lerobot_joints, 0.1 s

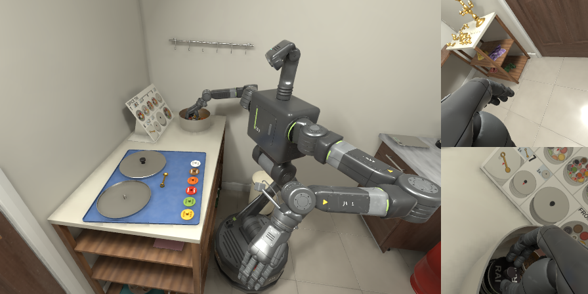R joints 108 128 -113 104 81 -46 -5, 214 -637 62, 0 0 -100, 96 -30 0, 26, tips 15 25 124, 24 66 125, 6 66 125, -10 40 61, -21 40 56. L joints 81 97 -81 124 62 -65 53, 377 452 168, 0 0 -100, -94 -34 0, 96, tips 15 12 123, 21 -106 124, 4 -106 125, -13 -107 122, -28 -104 102. Torso joints 329. Base. Camera 620 681 747, -37 -75 -55, -91 41 5
{"right_j1.pos": 107.9, "right_j2.pos": 127.7, "right_j3.pos": -113.3, "right_j4.pos": 103.8, "right_j5.pos": 80.7, "right_j6.pos": -46.2, "right_j7.pos": -5.3, "right_grip.pos": 27, "right_thumb_x.pos": 15.5, "right_thumb_y.pos": 25.4, "right_thumb_z.pos": 124.3, "right_index_x.pos": 23.9, "right_index_y.pos": 66.4, "right_index_z.pos": 125.4, "right_middle_x.pos": 6.3, "right_middle_y.pos": 66.2, "right_middle_z.pos": 125.3, "right_ring_x.pos": -10.0, "right_ring_y.pos": 40.1, "right_ring_z.pos": 61.4, "right_little_x.pos": -21.4, "right_little_y.pos": 39.9, "right_little_z.pos": 55.6, "left_j1.pos": 81.5, "left_j2.pos": 96.9, "left_j3.pos": -80.6, "left_j4.pos": 123.7, "left_j5.pos": 62.2, "left_j6.pos": -64.9, "left_j7.pos": 53.4, "left_grip.pos": 100, "left_thumb_x.pos": 15.1, "left_thumb_y.pos": 12.0, "left_thumb_z.pos": 123.1, "left_index_x.pos": 21.1, "left_index_y.pos": -105.7, "left_index_z.pos": 124.2, "left_middle_x.pos": 4.0, "left_middle_y.pos": -106.2, "left_middle_z.pos": 125.3, "left_ring_x.pos": -12.5, "left_ring_y.pos": -106.9, "left_ring_z.pos": 121.6, "left_little_x.pos": -28.1, "left_little_y.pos": -104.4, "left_little_z.pos": 102.2, "t1.pos": 329.0, "forward.pos": 0.0, "left.pos": 0.0, "turn_left.pos": 0.0}

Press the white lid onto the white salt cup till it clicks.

{"right_j1.pos": 107.8, "right_j2.pos": 128.0, "right_j3.pos": -113.3, "right_j4.pos": 104.0, "right_j5.pos": 80.6, "right_j6.pos": -46.1, "right_j7.pos": -5.4, "right_grip.pos": 25, "right_thumb_x.pos": 15.4, "right_thumb_y.pos": 27.3, "right_thumb_z.pos": 124.3, "right_index_x.pos": 23.9, "right_index_y.pos": 66.5, "right_index_z.pos": 125.3, "right_middle_x.pos": 6.1, "right_middle_y.pos": 65.9, "right_middle_z.pos": 125.2, "right_ring_x.pos": -10.0, "right_ring_y.pos": 40.1, "right_ring_z.pos": 63.4, "right_little_x.pos": -20.9, "right_little_y.pos": 39.6, "right_little_z.pos": 58.7, "left_j1.pos": 81.4, "left_j2.pos": 96.9, "left_j3.pos": -80.6, "left_j4.pos": 123.7, "left_j5.pos": 62.2, "left_j6.pos": -64.9, "left_j7.pos": 53.4, "left_grip.pos": 100, "left_thumb_x.pos": 15.1, "left_thumb_y.pos": 12.0, "left_thumb_z.pos": 123.1, "left_index_x.pos": 21.1, "left_index_y.pos": -105.7, "left_index_z.pos": 124.2, "left_middle_x.pos": 4.0, "left_middle_y.pos": -106.2, "left_middle_z.pos": 125.3, "left_ring_x.pos": -12.5, "left_ring_y.pos": -106.9, "left_ring_z.pos": 121.6, "left_little_x.pos": -28.1, "left_little_y.pos": -104.4, "left_little_z.pos": 102.2, "t1.pos": 328.9, "forward.pos": 0.1, "left.pos": 0.0, "turn_left.pos": 0.0}
